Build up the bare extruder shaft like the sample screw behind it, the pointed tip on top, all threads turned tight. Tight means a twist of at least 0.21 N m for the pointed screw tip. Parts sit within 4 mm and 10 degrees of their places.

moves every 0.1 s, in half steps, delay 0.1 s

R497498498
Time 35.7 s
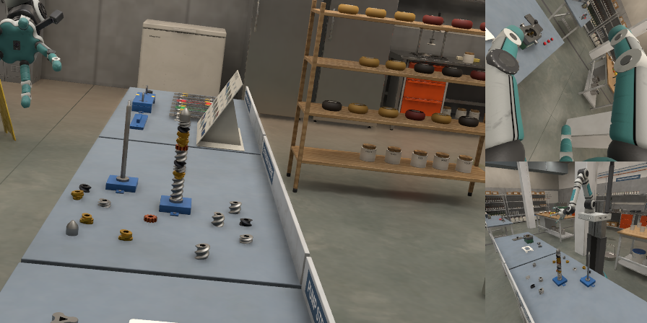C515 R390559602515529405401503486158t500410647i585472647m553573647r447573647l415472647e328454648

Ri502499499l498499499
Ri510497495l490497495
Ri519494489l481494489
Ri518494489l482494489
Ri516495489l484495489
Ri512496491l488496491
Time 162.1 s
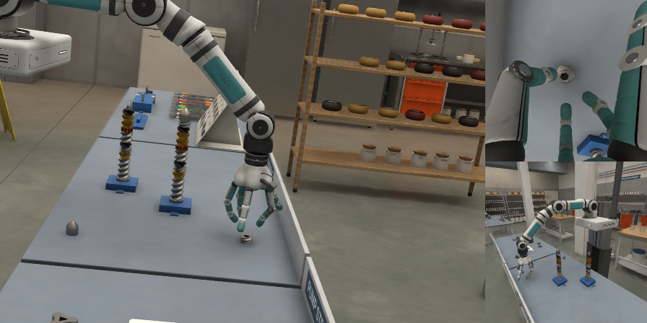C515 R522655689500600500412500548050t500467646i608465633m519527647r480527647l387464629e443527696

R498500499
hold
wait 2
R498500499i504498496m500499500r501499500
R498508499t500501499m499498499r502498499
R500518500t500505498i503499498m497496498r503496498l502501502
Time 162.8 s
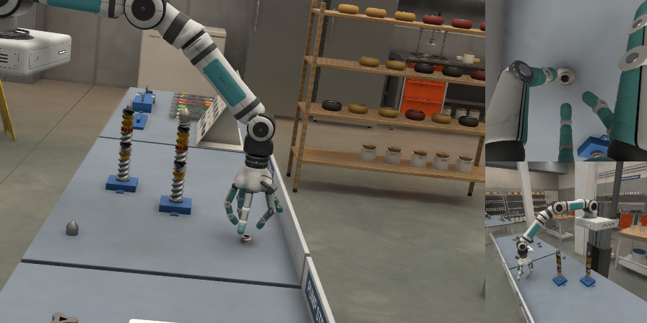C515 R522656689500600500412500548050t500467646i609465633m519527647r481527647l387464629e443529696

R502532501t500501500i504499497m499499500r501499500l499500500
R499542502t500502499i502500498m498498499r502498499l502500502
R497536501t500498501i502499498m501501501r500501501l499499499
R498522499t500502501m499498501r501499501
R498510499i502499498m498498501r502497501l499500499
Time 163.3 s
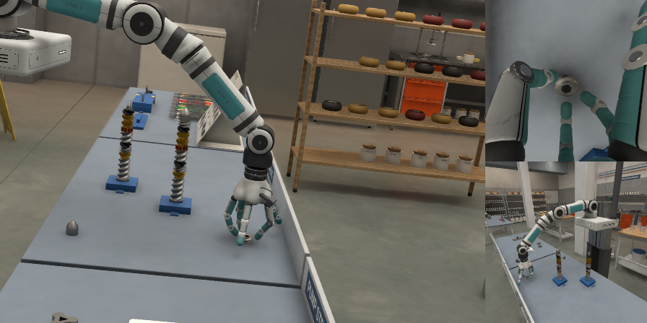C515 R522664690499600500412500548043t500470645i611464631m517524646r483524646l388464630e442539696

R497504498t500504501m497496500r503496500
R497500498t500504500m497496500r503495500
R497500498t500505500m497496500r503495500
R498498499t500505500m497496500r503495500
R498496499t500505500m497495500r504495500
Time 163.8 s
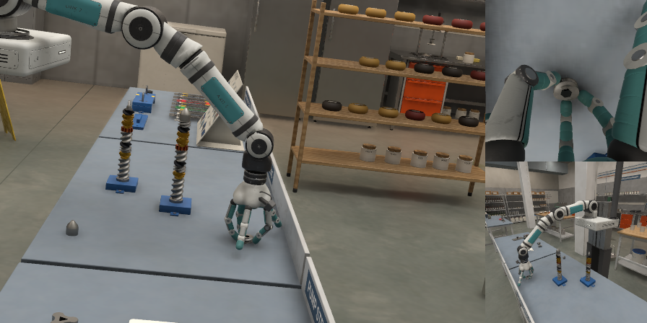C515 R522667690500600500412500548034t500475647i612463630m515520647r486519647l387463629e442541696

Rt500502499m498498499r502497499
Rt500505497i498501501m497496497r503495497l503501503
Rt500509495i495502504m495494495r505493495l506502505
R498496499i493503506l506502505
R498486499i494502505l506502505
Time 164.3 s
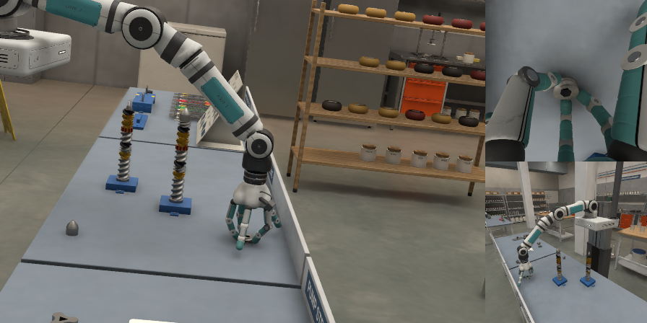C515 R522667690500600500412500548030t500476647i608465633m513518646r487518647l390464631e442541696

R496476502i497501503m496495497r504494496l506502505
R491460511500496500500i498500501l506502505
R485448521500494500500l506502504
R481434535500492500500i497501502l506502504
R473426549500488500500i496502503l506502504
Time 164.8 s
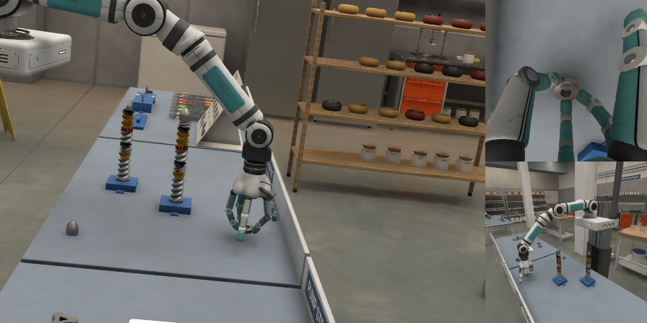C515 R521660692500600500411500546029t500476647i600467640m513518646r487518646l399467639e443531697

R468424560500486500500i496502503l506502504
R464426564500484500500
R463426569502484501500i500499500l502501501
R463426569502484501500
R463426569499484502500i502499499
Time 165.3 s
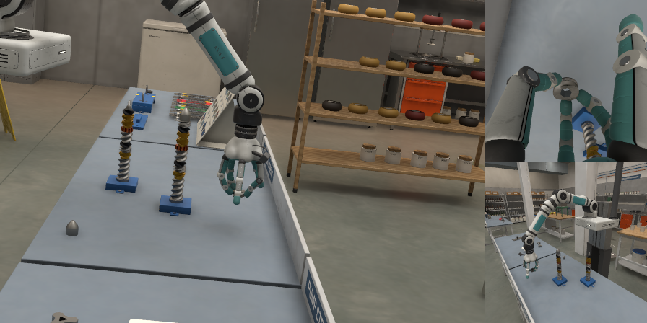C515 R514642707501600499406501535029t500476647i596469642m513518646r487518646l406470643e439506706

R464426567499484502500i502500498l501500500
R464428567502484501500
R464428567502484501500r503494497l502501501
R463426569502484501500l503501501
R463426569502484501500
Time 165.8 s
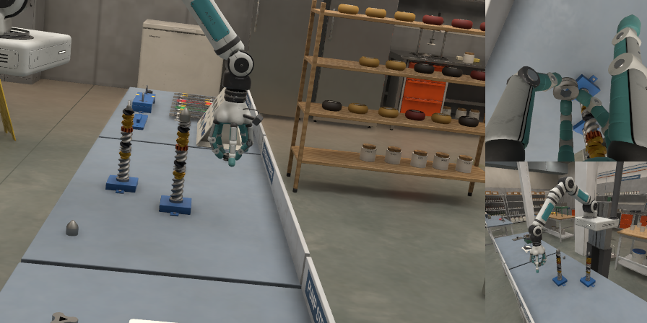C515 R504623726500600500402501521029t500476646i596469643m513518646r487518646l408470644e430487716

R462428568499484502500
R460430567499484502500
R454434565502482501500
R447440561502482501500
R434448559500480500500
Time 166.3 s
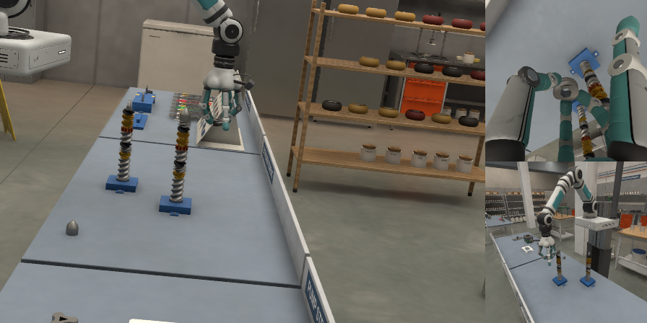C515 R493602747500600500400500504030t500476646i595470643m513518646r487518646l410471645e418473723

R427454556500480500500
R417462553502480501500
R413470548501480503500
R410478541499480502500t500509495m497495498l501500500
R406486537500480500500
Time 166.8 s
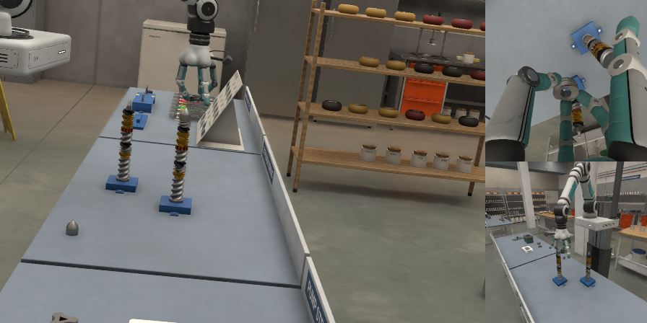C515 R475591761500600500401500487030t500476646i595470643m513518646r487518646l410471645e403462727

R400494531502480501500
R397498527502482501500
R397500524502484501500
R398500525500484500500
R409500523499484502500
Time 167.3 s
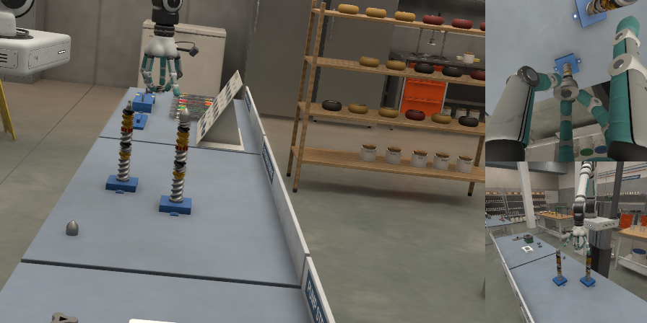C515 R446590771501600500405500468030t500477646i595470643m513519646r487518646l412471645e388454728

R426500518501488503500
R447500510502492501500
R466500505502494501500
R483498501
R494498499
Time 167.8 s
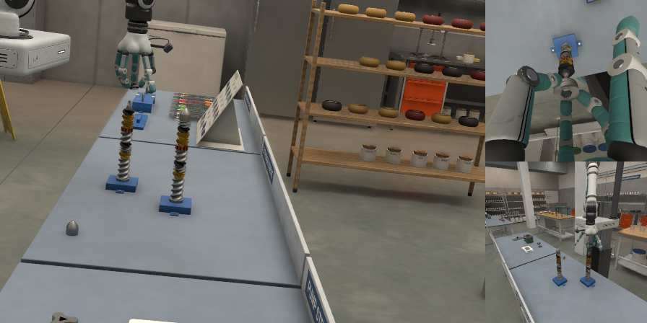C515 R428590776500600500409500458030t500477646i595470643m513519646r487518646l411471645e380451728

hold
hold
R498512499500502500500
R498528499500504500500
R498542499500504500500
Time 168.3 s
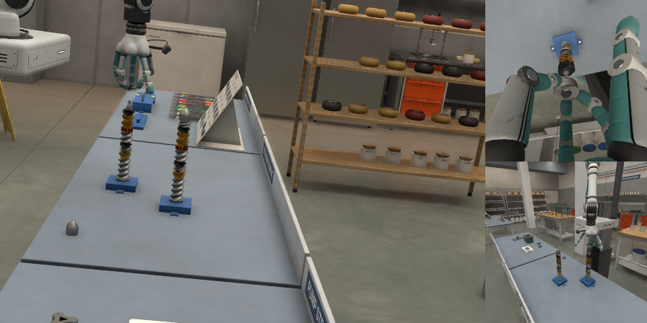C515 R427592776500600500409500458030t500477646i595470643m513519646r487518646l411471645e380451729

R499548497500504500500
R499546497t500508497m496493497r504493497
R498538496
R498526496
R498516496
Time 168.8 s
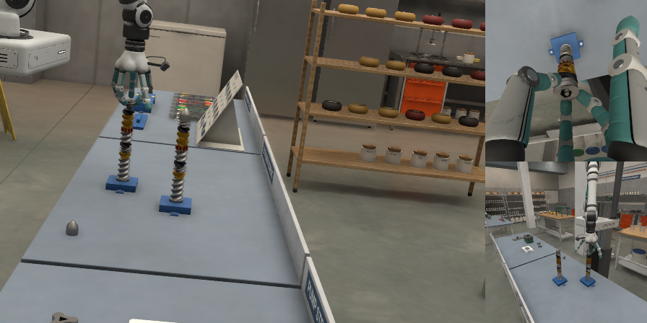C515 R427603776500600500408499460030t500476646i595470643m513518646r487518647l411471645e387456735

R498508499
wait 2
R499498497
Rt500506497i504498497m497495497r503495497
Rt500502499i501499499m499498499r501498499
R501496498t500499500i501500500m501500500r500501500
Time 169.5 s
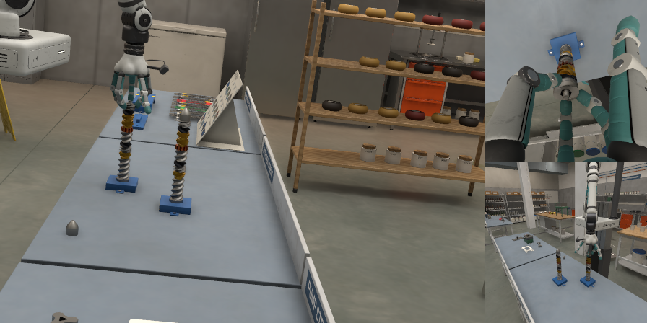C515 R427606776500600500408500460030t500477646i595469643m513519647r487518647l411471645e388457737

Rm501500500
R498494499i502500499
R498486499m500500499r500499500
R500476496501500498500t500498500i503499498m501502500r498502500l496499498
R505472484507504492500t500494500i506498496m504505499r495506499l491497496
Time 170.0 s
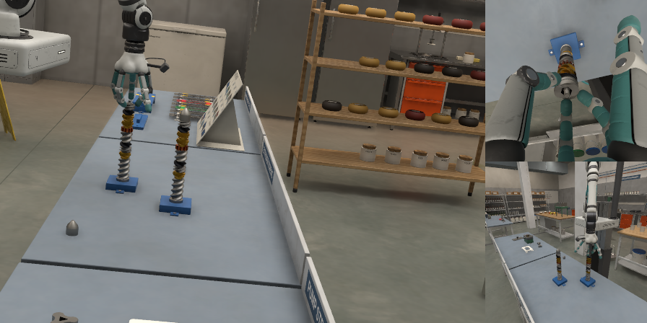C515 R427604776500600500408500460033t500475646i595469643m515520647r486520647l411471645e388456736

R512472472513506487500t500492500i510497493m505507500r494508499l485495492
R520482456517510480500i513495490m504505500r496505500l487496492
R524498440520516475500l488496491
R525516424519524476500i504498496l490497492
R519532414515530483500i504499496
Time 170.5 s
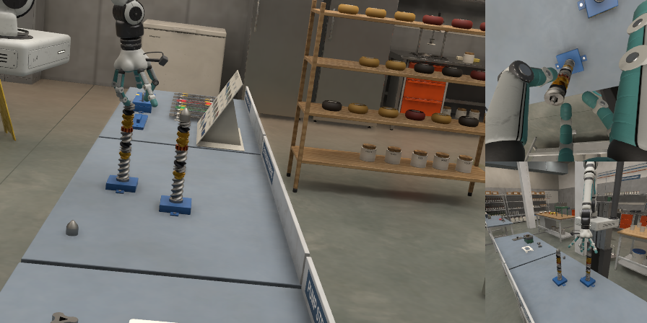C515 R432600767515598512407518469049t500467646i607465634m519527646r481527647l395466636e383451726

R510540406509534493500i504499496l495498496
R503544402502536504500l498499498
R500544395498538511500i503499498
R498544394497538512500
R498544394497540512500
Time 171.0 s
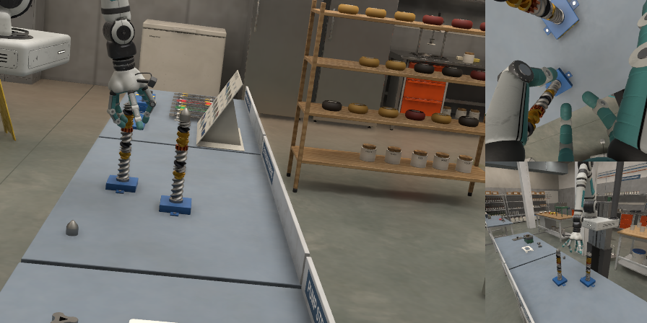C515 R435612740521597510402521505050t500467646i613463629m519527647r481527647l388463630e392453721

R497546393497540512500
R494544394497538512500
R490544396496536511500
R482542398497534510500
R471542401498530508500
